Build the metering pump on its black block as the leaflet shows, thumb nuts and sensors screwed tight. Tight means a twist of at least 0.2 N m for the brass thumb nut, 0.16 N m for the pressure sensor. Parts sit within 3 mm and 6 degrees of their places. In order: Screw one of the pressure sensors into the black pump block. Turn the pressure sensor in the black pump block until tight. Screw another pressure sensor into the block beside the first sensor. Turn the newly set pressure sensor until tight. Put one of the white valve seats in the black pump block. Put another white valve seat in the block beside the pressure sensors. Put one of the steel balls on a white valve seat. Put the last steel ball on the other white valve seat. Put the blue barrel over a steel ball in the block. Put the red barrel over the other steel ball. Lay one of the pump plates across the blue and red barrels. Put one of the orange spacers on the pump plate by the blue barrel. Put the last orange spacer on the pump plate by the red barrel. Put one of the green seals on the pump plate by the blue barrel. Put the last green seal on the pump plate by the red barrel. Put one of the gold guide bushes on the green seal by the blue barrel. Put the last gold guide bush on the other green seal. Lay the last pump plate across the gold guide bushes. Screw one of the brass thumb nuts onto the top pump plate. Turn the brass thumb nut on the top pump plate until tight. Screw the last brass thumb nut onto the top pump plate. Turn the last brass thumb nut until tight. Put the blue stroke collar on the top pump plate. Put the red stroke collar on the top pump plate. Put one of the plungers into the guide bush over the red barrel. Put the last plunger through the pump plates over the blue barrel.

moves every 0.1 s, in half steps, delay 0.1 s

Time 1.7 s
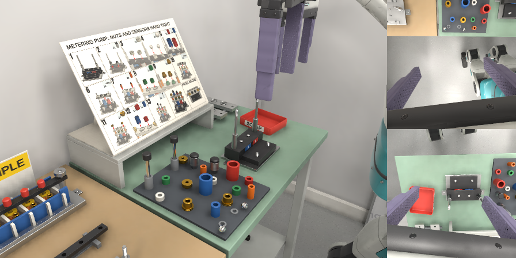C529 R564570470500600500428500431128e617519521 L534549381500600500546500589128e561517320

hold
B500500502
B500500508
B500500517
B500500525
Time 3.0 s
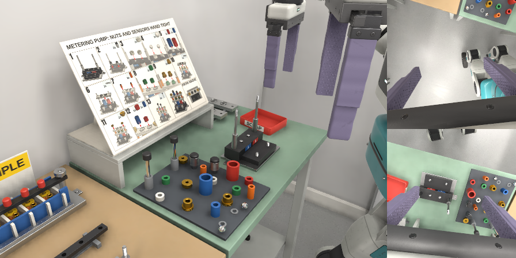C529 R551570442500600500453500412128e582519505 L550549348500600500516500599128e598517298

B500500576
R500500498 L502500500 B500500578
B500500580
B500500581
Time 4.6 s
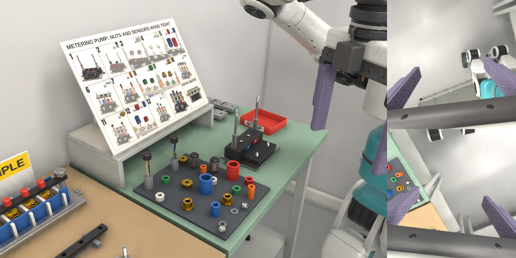C529 R562570362500600500536500407128e535519429 L632549300500600500436500577128e699517302

B500500519
B500500511
L498500500 B502500504
B509500500
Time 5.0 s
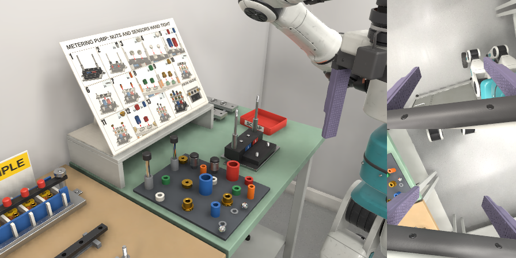C529 R564570358500600500540500409128e534519424 L638549299500600500432500574128e704517304

R498500500 L498500498 B522500500
B535500500
B546500500
B554500501
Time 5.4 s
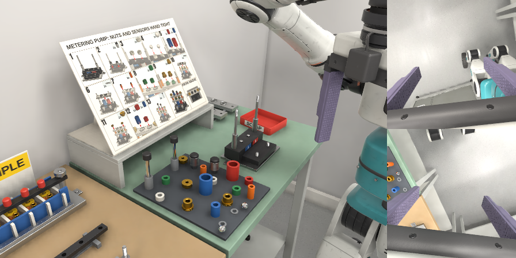C529 R556570350500600500540500408128e524519415 L629549291500600500432500574128e693517294

B559500501
B560500501
B557500500
B551500500
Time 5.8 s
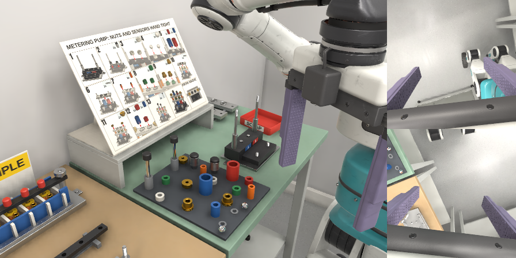C529 R539570334500600500541500409128e509519401 L612549276500600500432500574128e678517281

B542500500
B531500501
B519500500
hold
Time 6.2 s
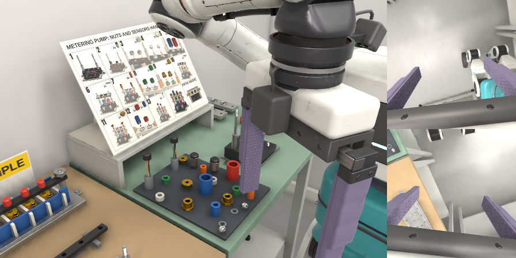C529 R524570320501600500541500409128e493519387 L597549262500600500432500574128e663517267

B499500494
B498500485
B500500476
B501500467
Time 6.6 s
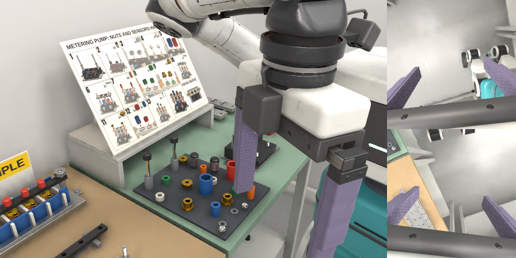C529 R522570323500600500538500407128e494519392 L594549262500600500435500576128e659517265

B501500459
L498500502 B500500451
R498500502 B500500444
L498500500 B500500438
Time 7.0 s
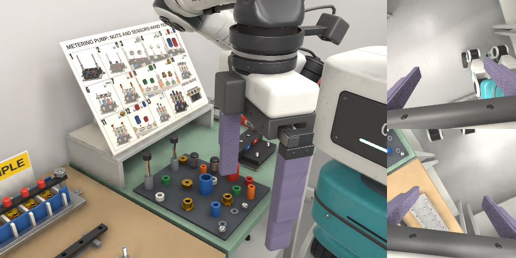C529 R515570334500600500525500403128e497519408 L578549264500600500445500584128e641517258

B500500433
B500500428
B500500425
B500500423
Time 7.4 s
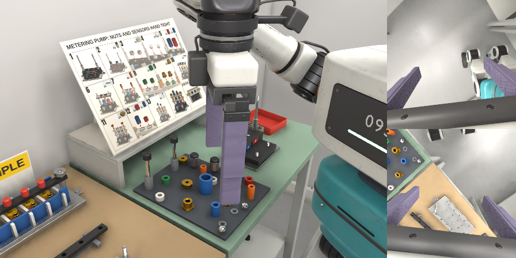C529 R508570354500600500504500400128e507520430 L554549272500600500465500594128e614517252

B500500421
B500500421
B500500422
B500500424
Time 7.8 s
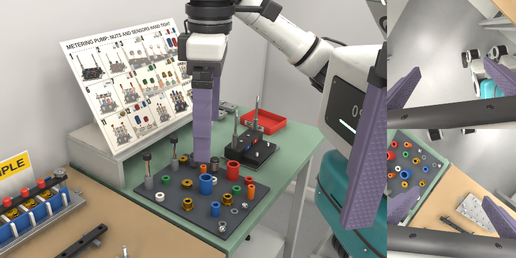C529 R506570378500600500479500402128e523520452 L530549288500600500488500599128e583517253

B500500427
B500500431
B500500436
B500500442
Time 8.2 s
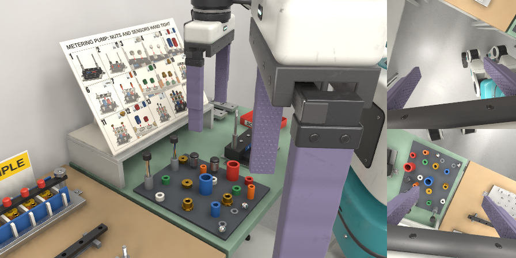C529 R508570400500600500458500409128e541520468 L512549306500600500511500599128e557517261

B500500449
B500500456
B500500464
B500500473
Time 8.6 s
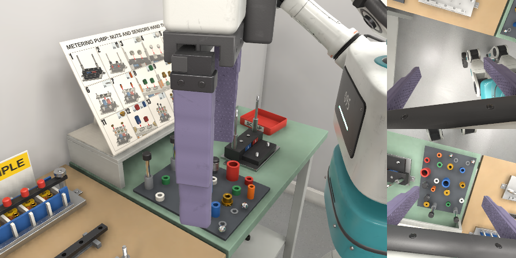C529 R513570414500600500445500417128e555520476 L503549321500600500526500597128e541517268

R500500498 B500500482
L502500498 B500501491
hold
hold
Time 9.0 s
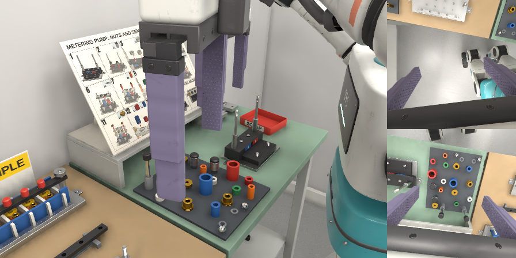C529 R515570418500600500441500419128e558520477 L500549325500600500530500595128e538517270

hold
R500500500
hold
hold
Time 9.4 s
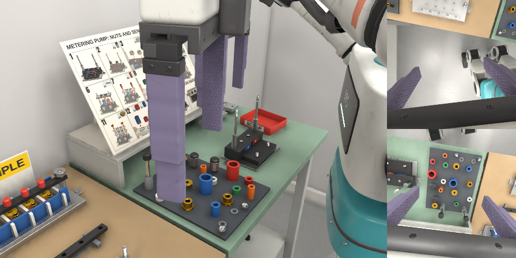C529 R515570417500600500441500419128e558519477 L500549325500600500530500595128e538517270

hold
R498502502500500500460
R496512509500500500460
R491524518500498500460
R485536529
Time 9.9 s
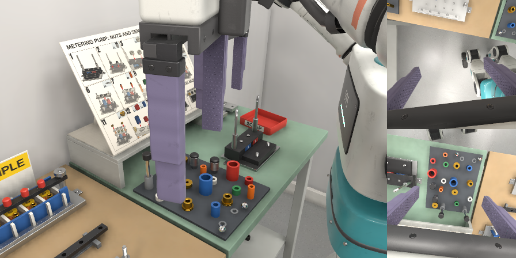C529 R514572419500600500441500419127e558521478 L500549325500600500530500595128e538517270

R479548539500496500460
R474562546500496500460
R473570550500496500460
R473576550500496500474
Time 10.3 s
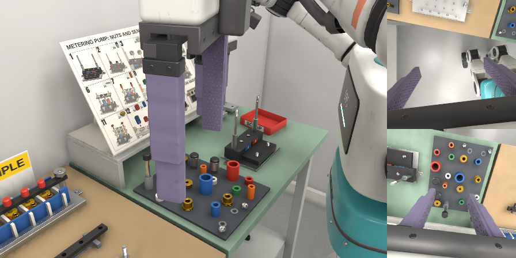C529 R509586429500600500444500417046e558529485 L500549325500600500530500595128e538517270

R473576550500496502500e505536528
R472578548500496502500e504534524
R476578543500496500500
R479578539500496500500
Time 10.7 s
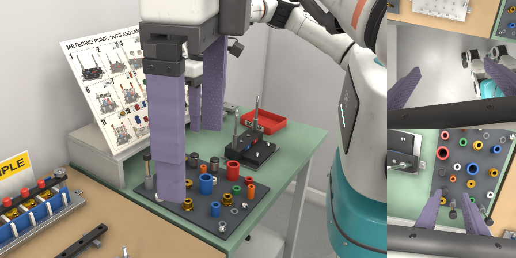C529 R503603440501600499446500416040e558538491 L500549325500600500530500595128e538517270

R482574532
R486564525500498502500
R493552516
R495538507
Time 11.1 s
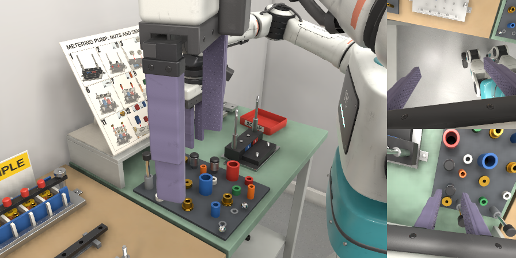C529 R500618446500600499448499415040e558546494 L500549325500600500530500595128e538517270

R498526502
hold
R500502500
hold
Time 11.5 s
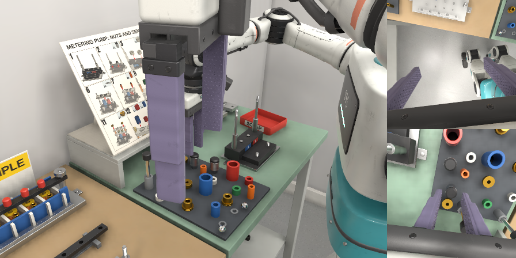C529 R500621446500600500448499415040e558548494 L500549325500600500530500595128e538517270

hold
R502512500
R504524499502500500500
R504530499
R500528500
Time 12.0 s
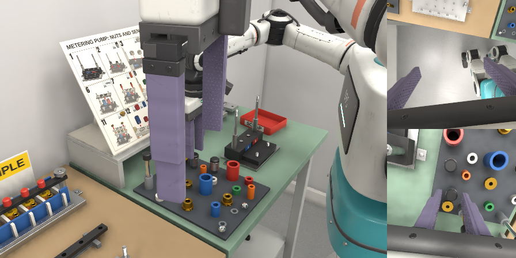C529 R500625446500600500448500415040e558549494 L500549325500600500530500595128e538517270

R500524500
R500518500e498502498
R500514500e500500500
R500508500e500502500
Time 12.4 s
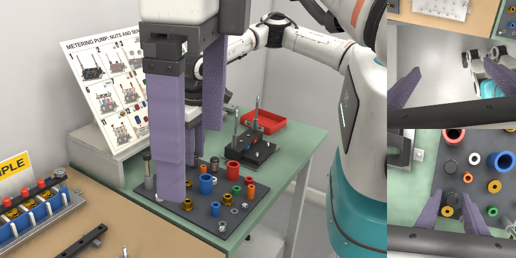C529 R500629446500600500448500415040e557551494 L500549325500600500530500595128e538517270

R500504500e500502500
hold
R500500500500500500460
hold
hold
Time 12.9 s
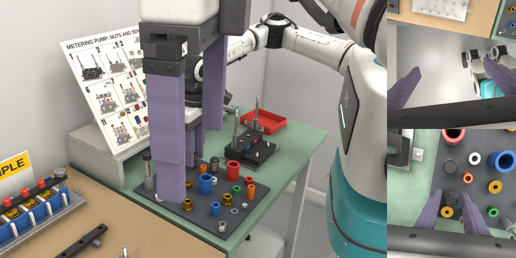C529 R500630446500600500448500415040e557551494 L500549325500600500530500595128e538517270

R500500500
hold
hold
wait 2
R500484500
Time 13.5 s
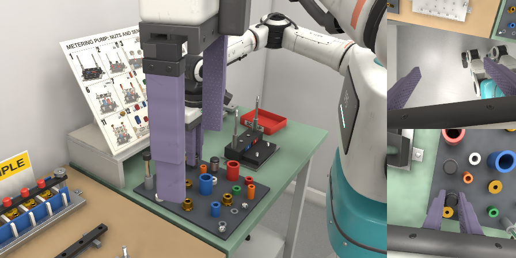C529 R500630446500600500448500415025e557551494 L500549325500600500530500595128e538517270

R500466500
R504448499
R513436495
R541440490
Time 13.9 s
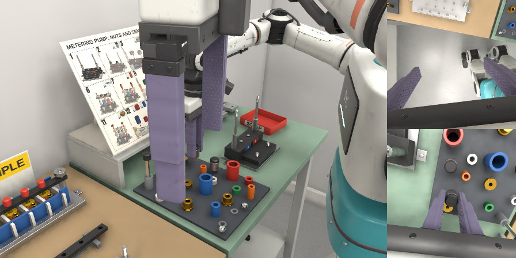C529 R502620445500600500448500415025e559546494 L500549325500600500530500595128e538517270

R572452484
R590470489e544478530
R598486500500502498500e554486537
R598498514e563498541
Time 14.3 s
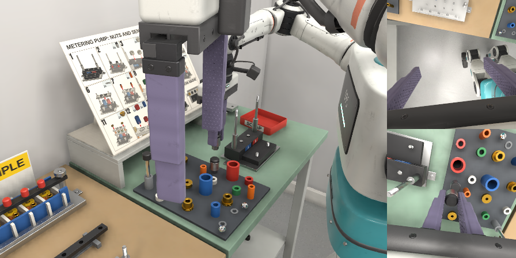C529 R520613443499600501447500415025e569542501 L500549325500600500530500595128e538517270

R594506525e569508544
R586512537e573516541
R575516543500502498500e576522538
R558520540e566524528
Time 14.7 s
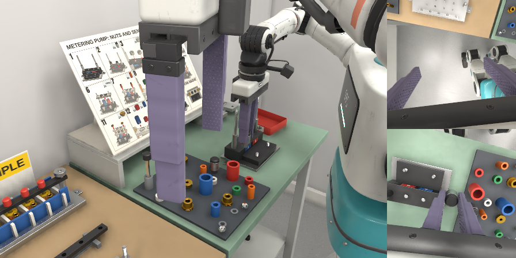C529 R539615450499600500447500415025e586545509 L500549325500600500530500595128e538517270

R541522533e553522521
R525522524e535516512
R513518514
R507510505
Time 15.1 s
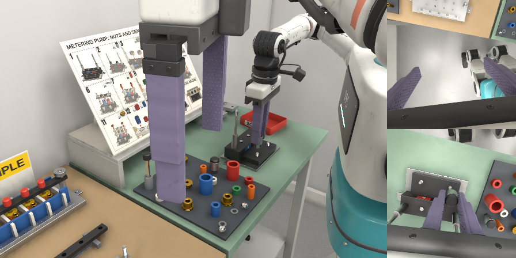C529 R546619455500600500446500416025e595549513 L500549325500600500530500595128e538517270

hold
hold
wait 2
R498504500
R498510500
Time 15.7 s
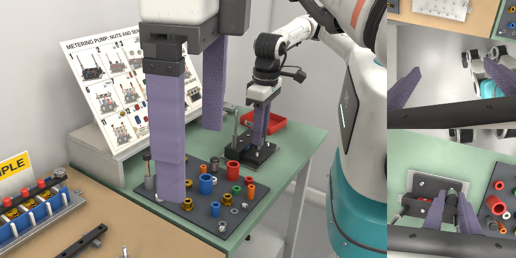C529 R546620456500600500446500416025e595549513 L500549325500600500530500595128e538517270

R500512500
R500512500
R500512500
R500512500
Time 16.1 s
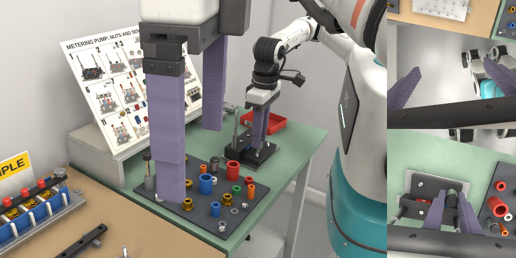C529 R546623456500600500446500416025e594550513 L500549325500600500530500595128e538517270

R500512500
R500512500
R500510500
R500506500
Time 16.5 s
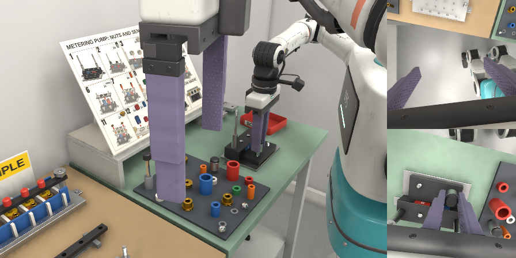C529 R546625455500600500446500416025e594551513 L500549325500600500530500595128e538517270

R500504500
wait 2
R500504500500546500500
R500504500500592500500
R500504500500606500500e500496500
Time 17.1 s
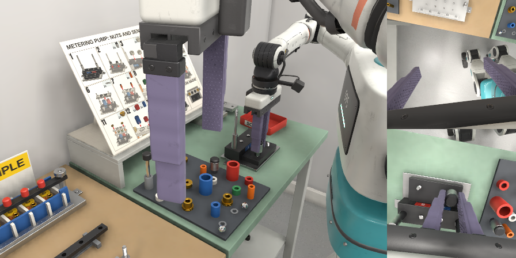C529 R546625455500600500428500431025e594552513 L500549325500600500530500595128e538517270

R500504500500606500500
R500504500500606500500
R500504500500608500500e500496500
R500504500500608500500
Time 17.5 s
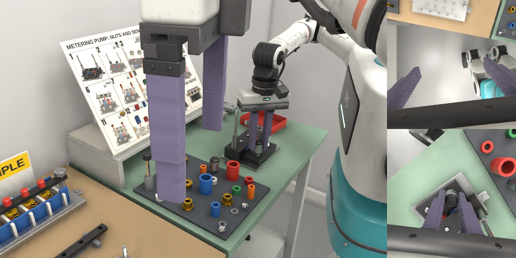C529 R546625455500600500400500505025e594551513 L500549325500600500530500595128e538517270

R500504500500608500500
R500504500500608500500
R500504500500606500500e502498502
R500504500500606500500
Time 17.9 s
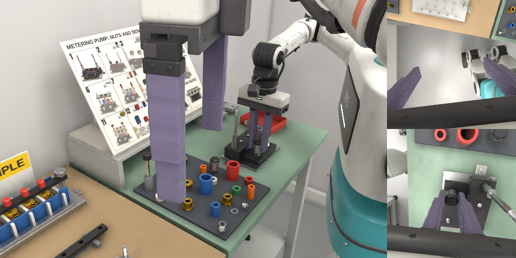C529 R546625455500600500428500569025e594551513 L500549325500600500530500595128e538517270

R500504500500608500500e500492498
R500504500500608500500
R500504500500608500500
R500504500500608500500
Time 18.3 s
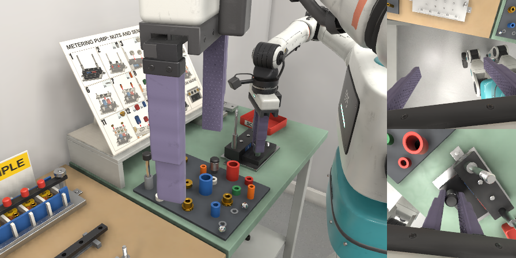C529 R546626455500600500511500599025e594550513 L500549325500600500530500595128e538517270

R500504500500606500500
R500504500500606500500e500492498
R500504500500608500500
R500504500500608500500
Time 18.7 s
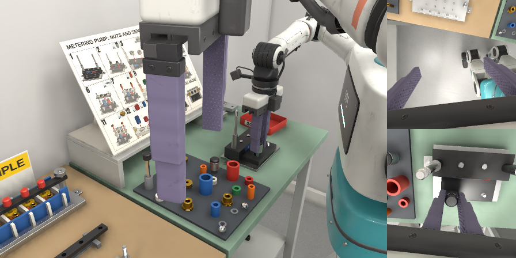C529 R546626455500600500580500560025e594549512 L500549325500600500530500595128e538517270

R500504500500608500500
R500504500500608500500
R500506500500600500514e498496498
R500506500500562500509
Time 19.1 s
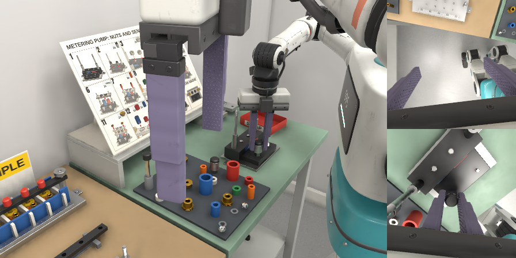C529 R546626455500600500599500483025e594549512 L500549325500600500530500595128e538517270

hold
hold
hold
hold
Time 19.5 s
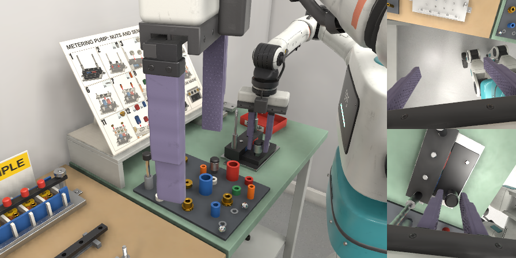C529 R546626456500600500594500466034e594549512 L500549325500600500530500595128e538517270

R500498500500494500500
R500498500500456500500
R500500500500414500500
R500500500500396500500e500502500
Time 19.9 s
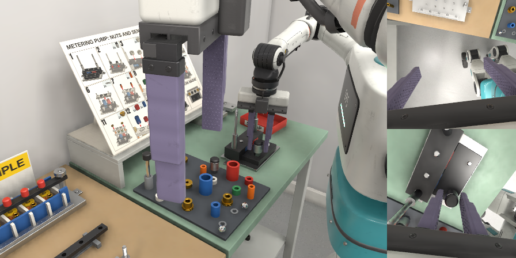C529 R546626455500600500599500489034e594549513 L500549325500600500530500595128e538517270

R500500502500394500500
R500500500500394500500
R500500500500394500500e498498498
R498500500500394500500
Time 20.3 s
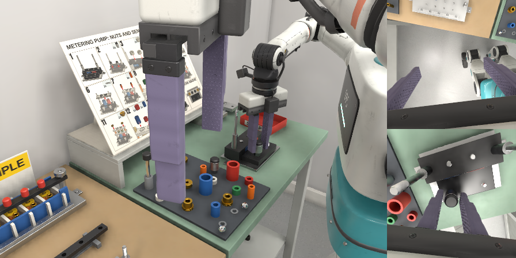C529 R546626456500600500576500565034e594550513 L500549325500600500530500595128e538517270

R498498500500394500500
R500500500500394500500
R502500500500396500500e502500502
R500500500500394500500
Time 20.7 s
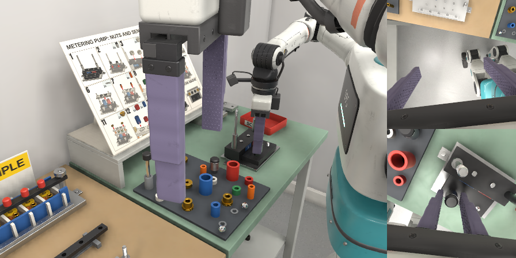C529 R546626456500600500505500600034e594550513 L500549325500600500530500595128e538517270

R500500500498394500500
R500500500498394500500e504502501
R500500500500394500500
R500500500500394500500
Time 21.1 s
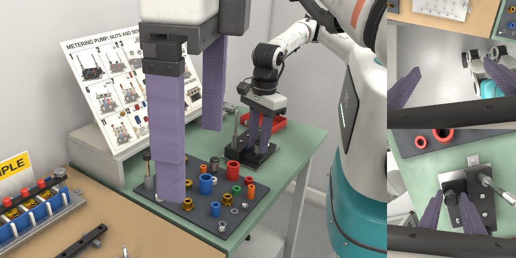C529 R546626456500600500438500578034e594551513 L500549325500600500530500595128e538517270

R500500500500394500500e500502500
R500500500500394500500
R500498500500394500500
R500500500500394500500e502498502
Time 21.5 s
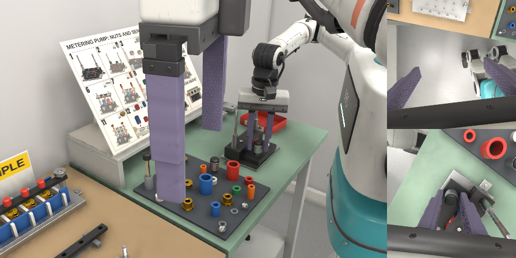C529 R546626455500600500400500498034e594552513 L500549325500600500530500595128e538517270

R500500500500394500500
R500498500500394500500
R500500500500396500500
R500500500500396500500e500498500
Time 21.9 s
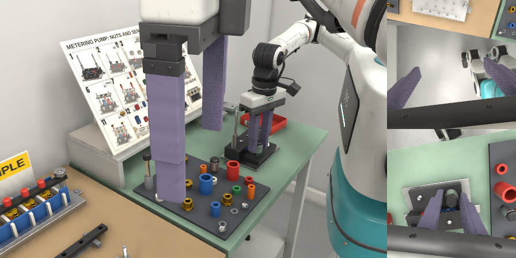C529 R546626455500600500433500426034e594552513 L500549325500600500530500595128e538517270

R500500500500394500500
R500500500500394500500
R500500502500394500500
R500500500500394500500e498498498
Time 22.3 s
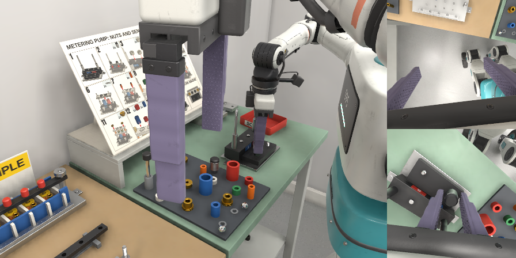C529 R546626456500600500508500400034e594553513 L500549325500600500530500595128e538517270

R500500500500402500500
R500498500500438500500
R500500500
hold
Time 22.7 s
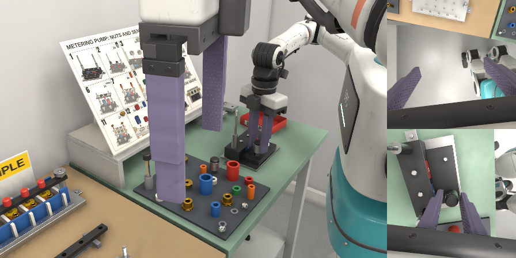C529 R546626456500600500561499421034e594553513 L500549325500600500530500595128e538517270

R500500500500500500466
hold
hold
hold
hold
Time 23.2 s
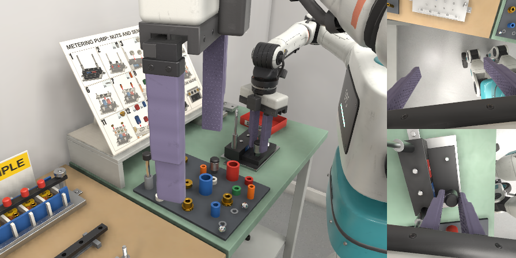C529 R546626456500600500562499421025e594553513 L500549325500600500530500595128e538517270

hold
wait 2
R498500500502546502500
R498500500502592500500e498494500
R498500500500606500500
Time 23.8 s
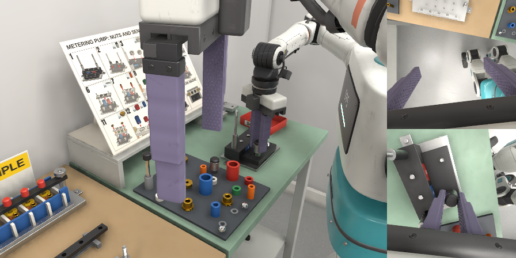C529 R546626456500600500531500405025e594552513 L500549325500600500530500595128e538517270

R500500500500606500500
R500500500500606500500e500496498
R498500500500606500500
R498500500500606500500
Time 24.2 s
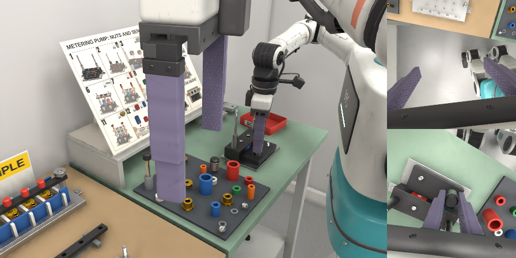C529 R546626455500600500452500412025e594552513 L500549325500600500530500595128e538517270

R498500500500606500500
R500500500500606500500e500492498
R500500500500606500500
R500500500500606500500
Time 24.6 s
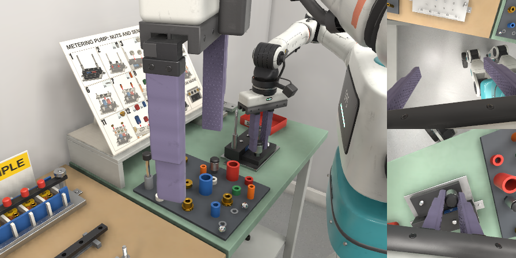C529 R546626455500600500403500475025e594551513 L500549325500600500530500595128e538517270

R500500502500606500500
R500500502500606500500e500496498
R500500500500606500500
R500500500500608498500
